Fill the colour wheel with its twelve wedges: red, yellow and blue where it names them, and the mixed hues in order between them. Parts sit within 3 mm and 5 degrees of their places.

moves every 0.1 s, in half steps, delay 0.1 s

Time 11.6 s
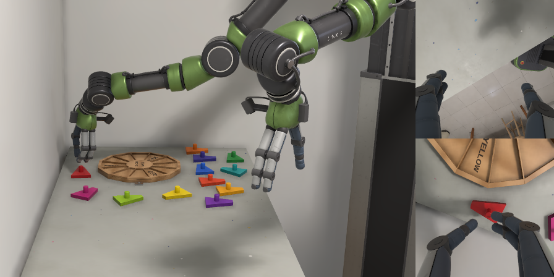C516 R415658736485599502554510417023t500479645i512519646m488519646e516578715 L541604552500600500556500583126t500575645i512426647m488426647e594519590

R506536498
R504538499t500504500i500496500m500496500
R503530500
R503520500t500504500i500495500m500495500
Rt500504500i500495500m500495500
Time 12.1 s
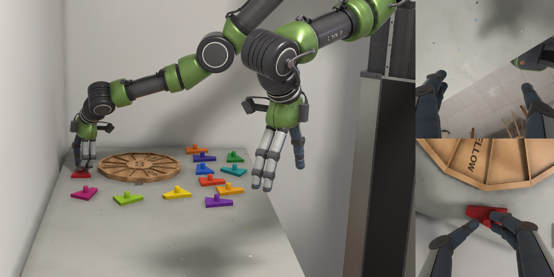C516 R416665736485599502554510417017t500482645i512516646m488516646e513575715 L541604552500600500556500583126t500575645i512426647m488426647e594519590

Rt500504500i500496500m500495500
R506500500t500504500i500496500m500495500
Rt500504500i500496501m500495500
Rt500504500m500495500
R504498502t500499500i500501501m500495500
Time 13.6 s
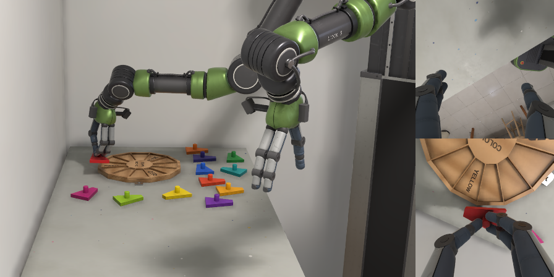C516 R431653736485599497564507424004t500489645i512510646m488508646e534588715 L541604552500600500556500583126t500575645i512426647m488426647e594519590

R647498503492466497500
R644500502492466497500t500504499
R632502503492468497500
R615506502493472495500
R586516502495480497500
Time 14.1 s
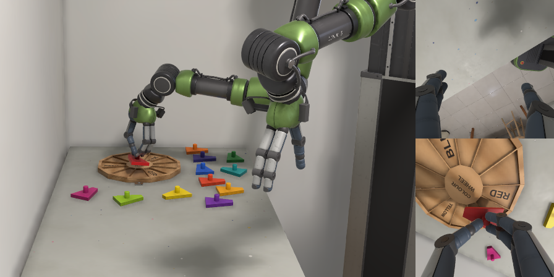C516 R460653736489599489580502440000t500491644i512508645m488507646e562597714 L541604552500600500556500583126t500575645i512426647m488426647e594519590

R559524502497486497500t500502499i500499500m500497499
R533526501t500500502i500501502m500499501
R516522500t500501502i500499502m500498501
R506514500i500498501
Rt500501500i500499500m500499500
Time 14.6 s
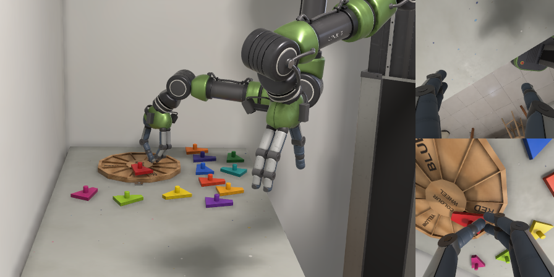C516 R469658736492599487585500447000t500493645i512506647m488505646e572597712 L541604552500600500556500583126t500575645i512426647m488426647e594519590

Rt500505497i500496498m500496498
Rt500506497i500496498m500495498
Rt500505498
Rt500502500i500499500m500498500
R503494500t500499500i500501500m500499500
R500490500t500494500i500507500m500507500
R490484501504504499500t500487500i500513500m500514500
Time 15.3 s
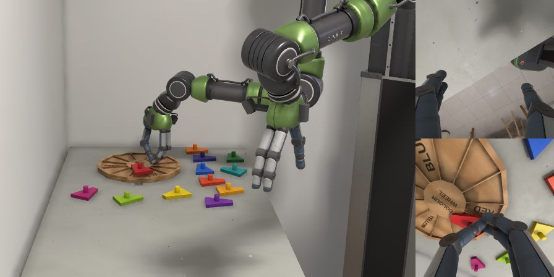C516 R469658736492599487585500447000t500494645i512505646m488504646e572597712 L541604552500600500556500583126t500575645i512426647m488426647e594519590

R476478500507508496500t500486501i500514501m500516501
R462480501513512494500m500512501
R450486501516516488500m500506500
R453492501518516490500t500498500
R463494500513512491500
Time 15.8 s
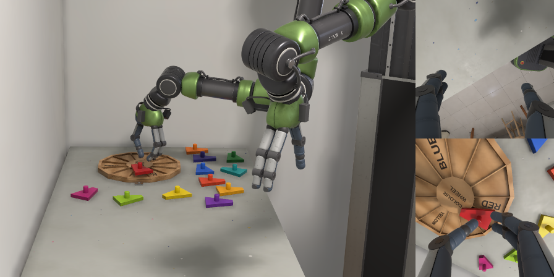C516 R463655736496600494581500441022t500480646i512519647m488519647e566597713 L541604552500600500556500583126t500575645i512426647m488426647e594519590

R480496499507508496500i500501500
hold
hold
hold
hold
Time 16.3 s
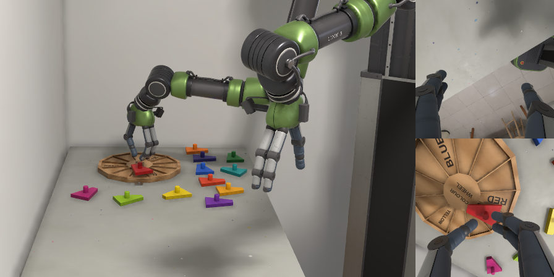C516 R459655736498600499578501438024t500479646i512520647m488520646e560596713 L541604552500600500556500583126t500575645i512426647m488426647e594519590

R501498502
hold
hold
R503498503
hold
hold
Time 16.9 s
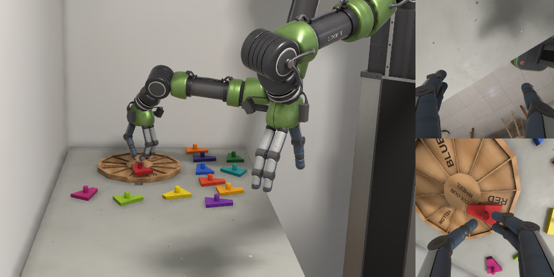C516 R459655736498600499578501438024t500479646i512520647m488520646e559596713 L541604552500600500556500583126t500575645i512426647m488426647e594519590

hold
R503508500
R503518500
R503528500
R503534500t500504500i500495500m500496500
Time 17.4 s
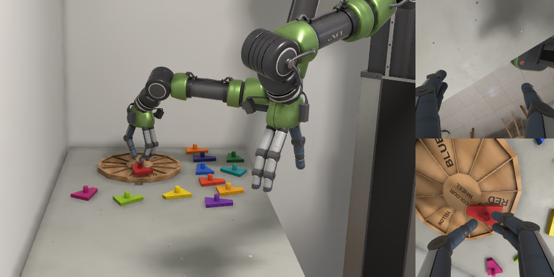C516 R459657736498600499578501438024t500479646i512520647m488520646e559596713 L541604552500600500556500583126t500575645i512426647m488426647e594519590

R503528500t500505500m500495500
R503522500t500505500i500495500
R503512500t500505500i500495500m500495500
Rt500505500i500495500m500495500
R503500500t500505500i500495500m500495500
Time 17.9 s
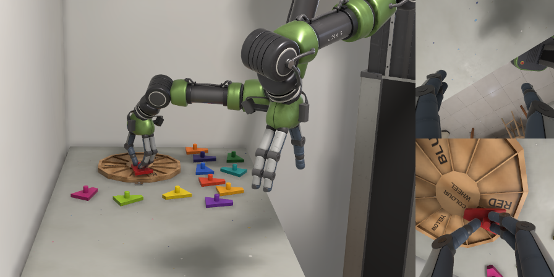C516 R459662736498600499578501438012t500485646i512514647m488514647e559596714 L541604552500600500556500583126t500575645i512426647m488426647e594519590

Rt500505500i500495500m500495500
Rt500501500i500495500m500495500
Ri500494500m500500499
R503494500t500504499i500498499m500498499
R503486500t500508497i500497498m500496498
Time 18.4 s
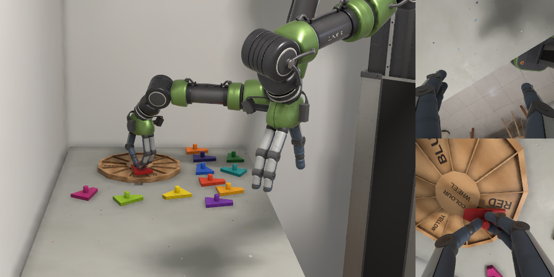C516 R459662736498600499578501438005t500487646i512508647m488511647e559596713 L541604552500600500556500583126t500575645i512426647m488426647e594519590

R503472500t500507497i500499498
R506458500499498498500t500505498
R516450500497496497500
R528450499493494495500i500498499
R540462500491492492500
